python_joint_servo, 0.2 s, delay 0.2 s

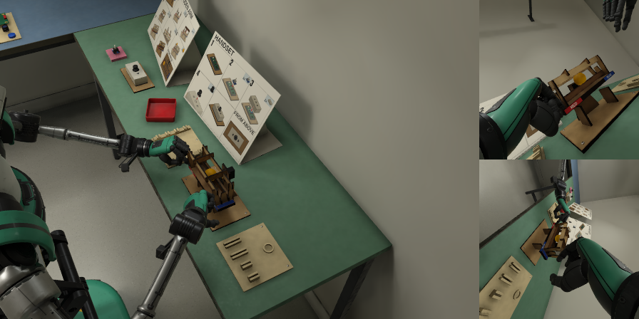R joints 36 65 -28 117 86 -54 -68, 503 -204 206, 64 0 -77, 1 100 0, 17, tips 15 24 124, 16 69 125, 6 43 74, -10 40 66, -21 39 60. L joints 26 42 -46 88 21 20 29, 571 96 83, 63 -58 -52, -43 29 -85, 0, tips 21 -44 81, 18 -47 124, 6 -43 75, -10 -40 66, -22 -39 60. Torso joints 326. Base. Camera 183 -857 1266, 35 56 -75, 87 -49 4
right.servo_j([0.620, 1.134, -0.493, 2.039, 1.494, -0.947, -1.190])
right.gripper.move(0.017)
right.move_thumb(0.015, 0.024, 0.124)
right.move_index(0.016, 0.069, 0.125)
right.move_middle(0.006, 0.043, 0.074)
right.move_ring(-0.010, 0.040, 0.066)
right.move_little(-0.021, 0.039, 0.060)
left.servo_j([0.446, 0.727, -0.811, 1.530, 0.358, 0.342, 0.505])
left.gripper.move(0.000)
left.move_thumb(0.021, -0.044, 0.081)
left.move_index(0.018, -0.047, 0.124)
left.move_middle(0.006, -0.043, 0.075)
left.move_ring(-0.010, -0.040, 0.066)
left.move_little(-0.022, -0.039, 0.060)
torso.move(0.326)
base.move(0.000, 0.000, 0.000)

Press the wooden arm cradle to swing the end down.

right.move_index(0.015, 0.070, 0.125)
right.move_ring(-0.010, 0.040, 0.067)
left.servo_j([0.432, 0.680, -0.810, 1.446, 0.375, 0.450, 0.527])
left.move_thumb(0.021, -0.044, 0.080)
left.move_index(0.016, -0.050, 0.125)
